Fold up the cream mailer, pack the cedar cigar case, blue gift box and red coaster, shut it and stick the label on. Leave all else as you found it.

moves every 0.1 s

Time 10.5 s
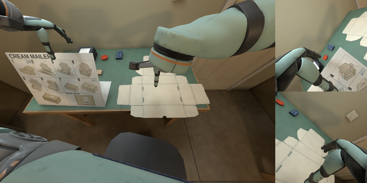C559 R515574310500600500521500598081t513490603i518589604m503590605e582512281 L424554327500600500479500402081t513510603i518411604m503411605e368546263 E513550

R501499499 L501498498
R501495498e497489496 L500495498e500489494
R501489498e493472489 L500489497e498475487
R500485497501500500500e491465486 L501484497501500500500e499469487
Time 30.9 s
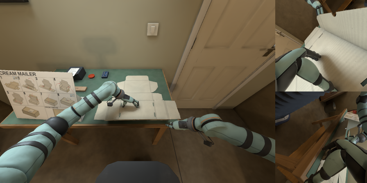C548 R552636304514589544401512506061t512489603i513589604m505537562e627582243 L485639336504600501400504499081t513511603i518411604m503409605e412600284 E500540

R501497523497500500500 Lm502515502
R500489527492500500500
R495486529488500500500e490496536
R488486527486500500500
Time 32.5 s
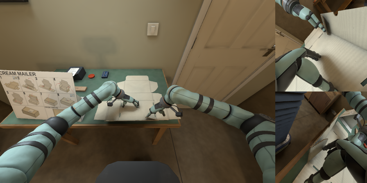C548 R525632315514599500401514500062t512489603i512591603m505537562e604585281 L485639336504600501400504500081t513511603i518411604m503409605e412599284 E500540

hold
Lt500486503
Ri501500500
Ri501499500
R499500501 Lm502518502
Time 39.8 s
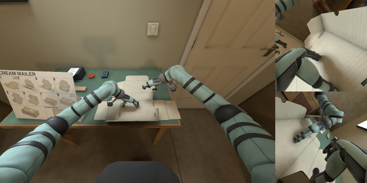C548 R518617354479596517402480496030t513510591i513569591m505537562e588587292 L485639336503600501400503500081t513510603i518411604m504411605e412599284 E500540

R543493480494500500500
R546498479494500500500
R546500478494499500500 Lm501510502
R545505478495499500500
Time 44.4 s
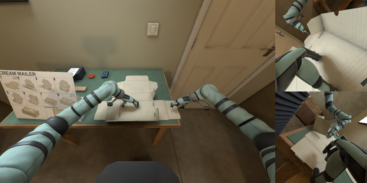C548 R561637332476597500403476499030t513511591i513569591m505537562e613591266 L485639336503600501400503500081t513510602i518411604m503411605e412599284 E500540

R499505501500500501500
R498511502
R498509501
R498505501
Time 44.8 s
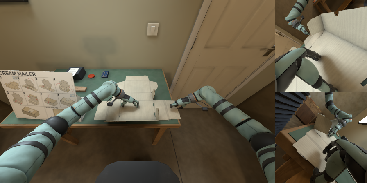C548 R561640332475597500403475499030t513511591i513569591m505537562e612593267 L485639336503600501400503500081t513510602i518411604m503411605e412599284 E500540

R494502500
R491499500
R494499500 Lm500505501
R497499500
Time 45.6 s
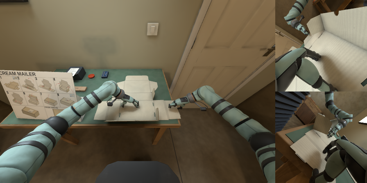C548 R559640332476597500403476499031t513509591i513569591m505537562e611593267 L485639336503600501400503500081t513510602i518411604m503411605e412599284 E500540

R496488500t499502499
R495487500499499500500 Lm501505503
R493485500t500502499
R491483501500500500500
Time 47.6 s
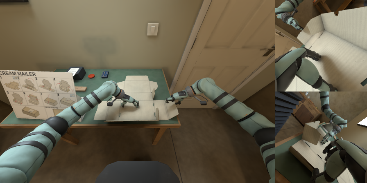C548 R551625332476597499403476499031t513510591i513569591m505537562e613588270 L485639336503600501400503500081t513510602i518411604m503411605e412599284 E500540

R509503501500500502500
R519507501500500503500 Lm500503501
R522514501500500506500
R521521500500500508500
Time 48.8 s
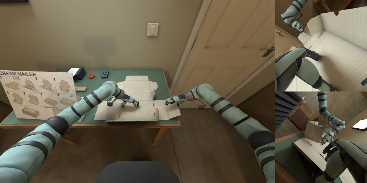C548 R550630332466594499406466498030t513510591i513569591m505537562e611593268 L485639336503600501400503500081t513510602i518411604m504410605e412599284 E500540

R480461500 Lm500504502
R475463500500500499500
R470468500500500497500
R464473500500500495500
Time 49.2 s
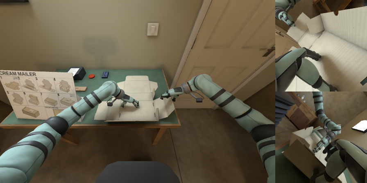C548 R539615332469595500405469499030t513510591i513569591m505537562e611587273 L485639336503600501400503500081t513510602i518411604m504410605e412599284 E500540

R460479500500499493500
R458484500500500491500 Lm500505502
R457490500500500492500 Lt501496501
R461493499500500495500
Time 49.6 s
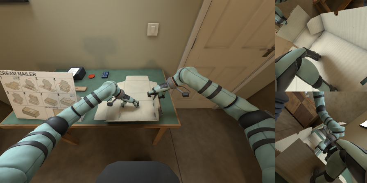C548 R520610332481598499402481498030t513510591i513569591m505537562e604582284 L485639336503600501400503500081t513510602i518411604m504410605e412599284 E500540

R487488500
R515480500
R529476500
R528476501 Lm500506502
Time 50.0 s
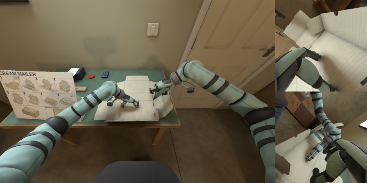C548 R526601332482598500402482498030t513510591i513569591m505537562e605577285 L485639336503600501400503500081t513510602i518411604m503410605e412599284 E500540

R517485501
hold
R500499501
hold
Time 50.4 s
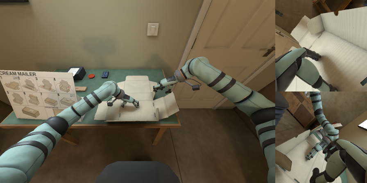C548 R529599332482598500402482498030t513510591i513569591m505537562e608574283 L485639336503600501400503500081t513510602i518411604m503410605e412599284 E500540

hold
hold
hold
hold
hold
hold
Lm500506502
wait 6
Lt502496501
Lm500507503
hold
hold
Lm500507502
hold
hold
hold
hold
Lm500506501
hold
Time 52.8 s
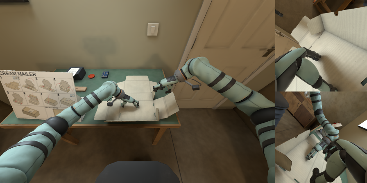C548 R529599332482598500402482498030t513510591i513569591m505537562e608574283 L485639336503600501400503500081t513510602i518411604m503410605e412599284 E500540

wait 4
Lt502496500
hold
hold
R500499500
hold
Lm501507503
hold
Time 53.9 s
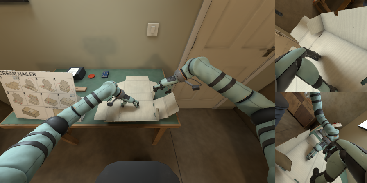C548 R529599332482598500402482498030t513510591i513569591m505537562e608574283 L485639336503600501400503500081t513510602i518411604m504410605e412599284 E500540

Lt501496501
hold
Lt501495501
Lm500507502
Lt501495501
hold
Lm500508502
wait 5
Lm500508501
hold
hold
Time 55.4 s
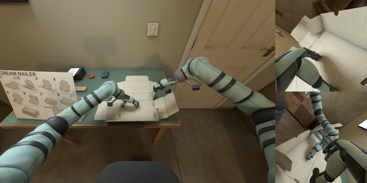C548 R529599332482598500402482498030t513510591i513569591m505537562e608574283 L485639336503600501400503500081t513510602i518411604m503410605e412599284 E500540

hold
Lm500508502
hold
hold
Lm500508503
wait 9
Lt501496501m501509502
hold
hold
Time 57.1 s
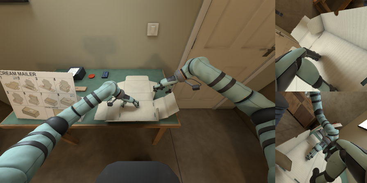C548 R529599332482598500402482498030t513510591i513569591m505537562e608574283 L485639336503600501400503500081t513510602i518411604m504411605e412599284 E500540

hold
hold
hold
Lm500508502
hold
hold
Lt502496500
hold
hold
hold
hold
hold
Lt502495501
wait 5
Lt502494501
hold
hold
Rt500499501i500501502m500500501
Rt501496507i500506509m499501512 Lt502494502
Rt502490512i502513513m499510529
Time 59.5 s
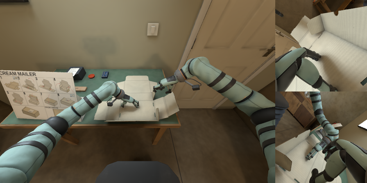C548 R529599332482598500402482498035t513508595i513574598m505536570e608574283 L485639336503600501400503500081t513510602i518411604m503410605e412599284 E500540

Rt501484511i503516510m498536539
Rt499484506i505512504m499546530
Rt500489501m499538513
Rt499496500m500521501 Lm500508503
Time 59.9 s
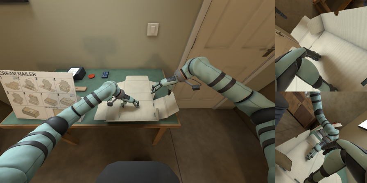C548 R529599332482598500402482498081t514490604i517589604m503582606e608574283 L485639336503600501400503500081t513510602i518411604m503411605e412599284 E500540

Rt499499500m500511500
Rm500506500 Lt502494501
Lt502495501
hold
Lt502496500
Lm500508502
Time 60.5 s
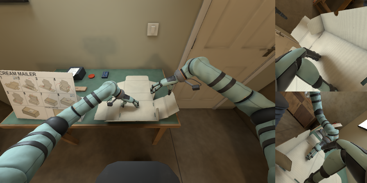C548 R529599332482598500402482498081t513490603i518589604m503589606e608574283 L485639336503600501400503500081t513510602i518411604m503410606e412599284 E500540

Lt502497500 B500498501
B500489506
B499476513
Lt503496501m500508501 B499463519
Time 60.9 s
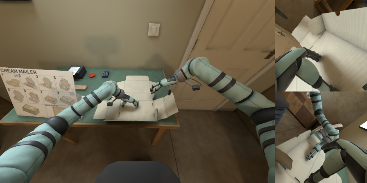C548 R530598332482598500402482498081t513490603i518589604m503589605e609574282 L486639336504600501400504500081t513510602i518411604m503417606e413599285 E500540

B500453524
Lm501495501 B500445528
Lm501485503 B500441531
Lt501495501m501481503 B500442531
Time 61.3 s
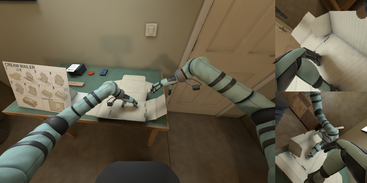C548 R529599332482598500402482498081t513490603i518589604m503589605e606574282 L484639336503600501400503500075t515510602i518411604m504433604e410599286 E500540

Lm500477503 B500446529
Lm500469501 B499452525
B499462519
Lt501498500m500462497 B500476512
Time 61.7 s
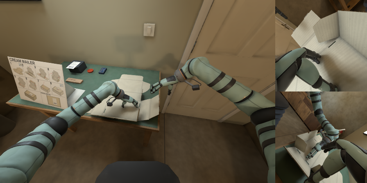C548 R529599332481598500402481498081t513490603i518589604m503589605e607574284 L484639336503600501400503500077t515507603i518411604m504424605e411599284 E500540

Lm500468495 B500490506
Lm499474494
Lm499503501
Lm500513504
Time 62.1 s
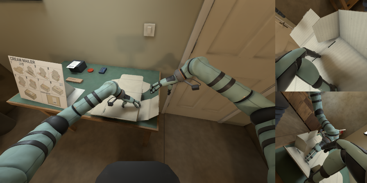C548 R529598332482598500402482498081t513490603i518589604m503589605e608574284 L485639336500600501400500500081t514506602i518410604m503397602e413599285 E500540

Lm500515504
Lt502500500m500510502
Li500502501m500510502
Lm500510502
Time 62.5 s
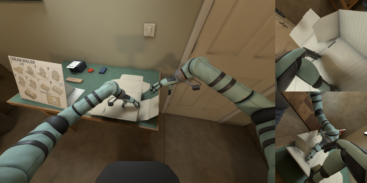C548 R529599332482598500402481498081t513490603i518589604m503589605e607574283 L485639336500600501400500500081t515508602i518410604m503404604e412599285 E500540

Lm500511502
Lm500513502
L499499500500500500500m500514502
Lt501498501m500515503
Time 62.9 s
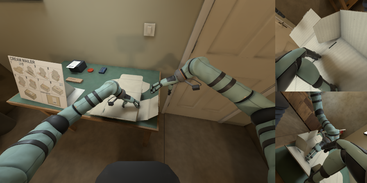C548 R529599332482598499402482498081t513490603i518589604m503589605e608574283 L485639335499600501400499500081t516507602i518412605m503410605e413598285 E500540

Lt498501502m500513502
Lt497503501
hold
Lt499502500i500499500m500506501
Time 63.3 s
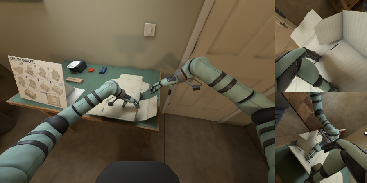C548 R529598331482598500402482498081t513490603i518589604m503589605e608574282 L485639335501600501400501500081t513509603i518412605m503415605e413598284 E500540

Lm500504501
Lm500503501
Lm500502501
Lm500501501
Lm500500501
Lm501499500
hold
Lm501498500
Lm500497500
hold
Lm500496500
Lm500496500
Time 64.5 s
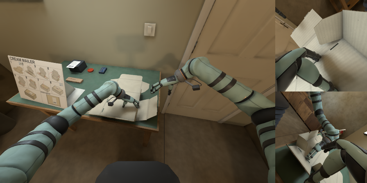C548 R529599331482598500402482498081t513490603i518589604m503589605e608574282 L485639335501600501400501500081t513511603i518412605m504413605e413599284 E500540

Lm500495500
Lm500495500
Lm500494500
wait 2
Lm500495499
R499499500t500507501i500497501m500497500 L500499499t499500500
R497500502501501499500t500513501i500491501m500491500 L499492500
R494502504t500515501i500489501m500489500 L497484501
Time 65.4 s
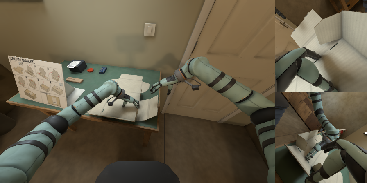C548 R529599332482598500402482498081t513494604i518587605m503588605e608574283 L485638335501600500400501500081t513511603i518412605m503408605e412598284 E500540

R490503507502502498500t500512500i500489500m500489500 L494478501m500501500
R486505510503503497500t500511500i500490500m500489500 L492477500m500503500
R484506512504503496500t500513500i500490500m500488500 L489478498m500504500
R484505512504503497500t500509500i500489500m500488500 L487481495
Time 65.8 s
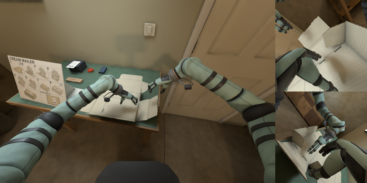C548 R523602337486599504401486502047t513512605i518571606m503571606e603575287 L482628335500600501400500500081t512510603i518412605m503409605e408593286 E500540

R484506512504504497500i500489500m500488500 L486483491
R484506512504504497500t500503500i500495500m500494500 L485484490
R484506512503503497500t500503500i500495500m500495500 L484484489499500499500
R484505512504503496500t500503500 L485485489
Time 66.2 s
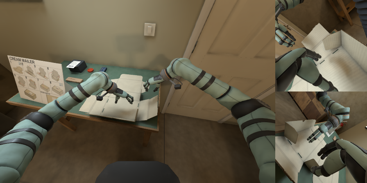C548 R516605343491599509401491506031t513518605i518561606m503561606e596576291 L475621331501600501400501500081t512510603i518412605m503410605e401590283 E500540

R485505512504504496500t500505499i500494499m500497499 L485485490
R485505512504504497500t500502500i500499500m500499500 L485484490
R484506511504503497500 L485484489
R485506512504503497500t500499500 L485485489
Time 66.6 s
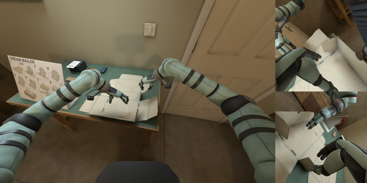C548 R510608349497599515401496511025t513521605i518558606m503558605e588576295 L469615327501600501400501500081t512510603i518412605m503410605e394586280 E500540

R485506512504503497500 L486485489
R486507511503503497500 L487485490499500499500
R489510509503503497500 L489488492
R492515505 L492492494500500500500
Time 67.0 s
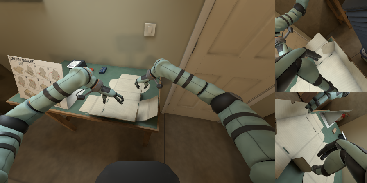C548 R504612355503598519401500515026t513520604i518558606m503558606e581577298 L463609323502600500400502500081t512510603i518412605m503410605e388582277 E500540

R496519502502501500500 L497495497
R500522500 L500497499
R501523499
R501522498500500500500
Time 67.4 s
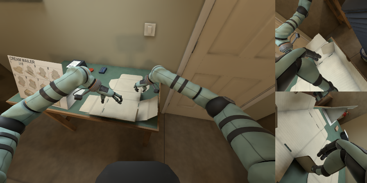C548 R502622355503598520401500516026t513520604i518558606m503558606e579582297 L462608323502600500400502500081t512510603i518412605m503410605e387581276 E500540

R501516499
R501510498
R500504498
R500500499
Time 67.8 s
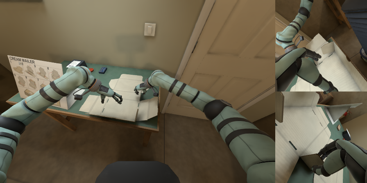C548 R503628355503598520401500516026t513520604i518558606m503558606e578585296 L462608323502600500400502500081t512510603i518412605m503410605e387581276 E500540

hold
R501498499
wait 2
R501498498
R502497498 L501499498
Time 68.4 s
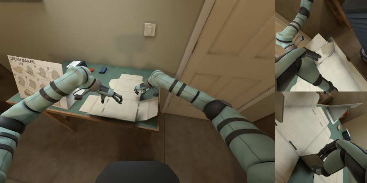C548 R503628355503598520401500516026t513520604i518558606m503558606e578585296 L462608323502600500400502500081t512510603i518412605m503410605e387581276 E500540

hold
hold
Ri500498500m500499500
Rt500505500i500493500m500494500
hold
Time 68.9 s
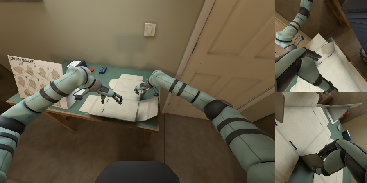C548 R503628355503598520401500516020t513522604i518555606m503555606e579585296 L462609323502600500400502500081t512510603i518412605m503410605e387581276 E500540

Ri500493499m500494499
Rt500504500i500493499m500494499
Ri500494500m500495500
Rt500504500m500496500
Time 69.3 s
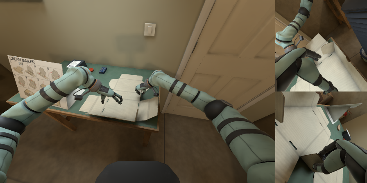C548 R503628355503598520401500516009t513526604i518547606m503549605e579585296 L462608323502600500400502500081t512510603i518412605m503410605e387581276 E500540

Rt500504500i500495500m500495500
Rt500504500i500495500m500495500
Rt500504500m500495500
Rt500505500i500498500
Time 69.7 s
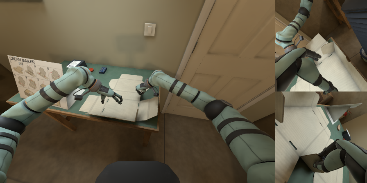C548 R503628355503598520401500516001t513530605i518543606m503543606e579585296 L462608323502600500400502500081t512510603i518412605m503410605e387581276 E500540

Rt500508498i499494498m500498499
Rt502519492i499486494m501495497
Rt504529484i498480489m501491494
Rt504529484i500479488m501491494
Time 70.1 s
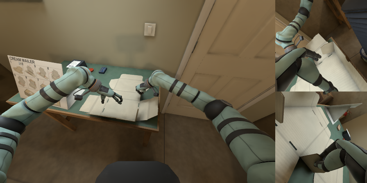C548 R503628355503598520401500516000t513532604i516542605m504542605e579585296 L462609323502600500400502500081t512510603i518412605m503410605e387581276 E500540

Rt504530484i501478488m500490494
hold
R501499498
Rm497490495
hold
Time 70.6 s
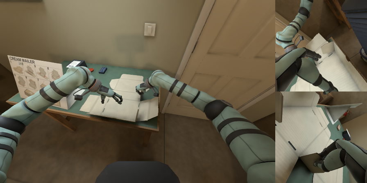C548 R503628355503598520401500516000t514532604i517541605m507542605e579585296 L462609323502600500400502500081t512510603i518412605m503410605e387581276 E500540

hold
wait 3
R504499499500499500500
R507499500
R513499500500498500500t504530484i498479489m498489494
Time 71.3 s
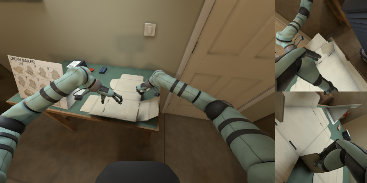C548 R504628355503598520401500515000t514532604i517541605m507542605e580585295 L462609323502600500400502500081t512510603i518412605m503410605e387581276 E500540

R518499500500497500500
R521499500500496500500
R523499500500496500500m501492495
R523499500500496500500
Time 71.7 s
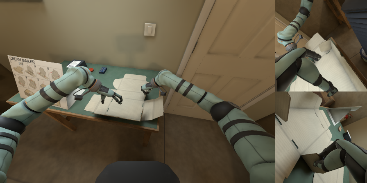C548 R513628356502598521400500510000t514532604i517541605m504541605e585585293 L462609323502600500400502500081t512510603i518412605m503410605e387581276 E500540

R523499500500496499500
R523499500500496499500m498490494
R523499500500496500500
R521499500500496500500
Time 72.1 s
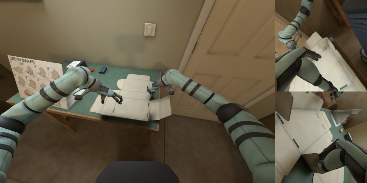C548 R523628356500598521400500503000t515532604i517541605m503540604e590585291 L462609323502600500400502500081t512510603i518412605m503410605e387581276 E500540

R519499500500497500500t502531483m501494497
R514499500500498499500m501496498
R509498500500498499500
R505499499m500494496
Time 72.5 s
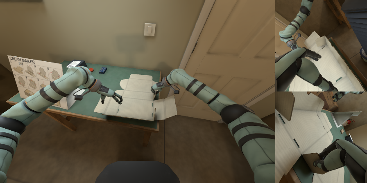C548 R529628357500598521400500499000t515532604i517542605m503540604e593584290 L462608323502600500400502500081t512510603i518412605m503410605e387581276 E500540

R502499499
Rm501495497
hold
hold
hold
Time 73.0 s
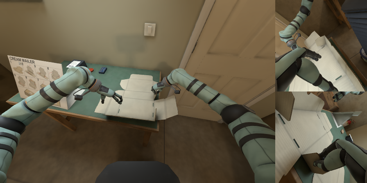C548 R529628356500598521400500499000t515532604i517542605m503540604e593584290 L462608323502600500400502500081t512510603i518412605m503410605e387581276 E500540

R500499499
R499499499
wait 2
Rt501531483
hold
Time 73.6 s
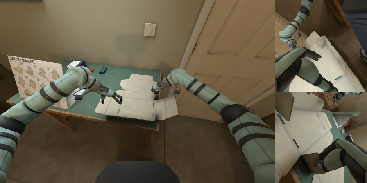C548 R529628357500598521400500499000t514532604i517542605m503540604e593584290 L462609323502600500400502500081t512510603i518412605m503410605e387581276 E500540

L506503500
L517510500
L528518501
L537524502500501500500e529523512
